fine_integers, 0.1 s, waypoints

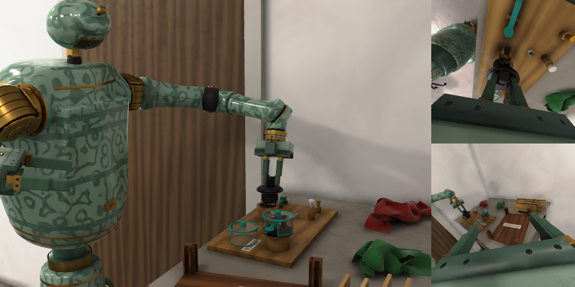R 318 -367 319, 79 57 -20, 58 -81 -4, 110. L 514 319 133, 0 -31 -95, 100 -3 1, 27. Base. Camera 891 -1030 544, -37 90 -20, 93 38 -2
31813,-36709,31867,-20630,-6234,-16677,11000,51443,31941,13292,20782,20162,-3280,2696,0,0,0

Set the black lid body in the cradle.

31839,-36728,31868,-20579,-6238,-16733,11000,51299,32303,13047,21795,19205,-3451,1763,-1,37,5
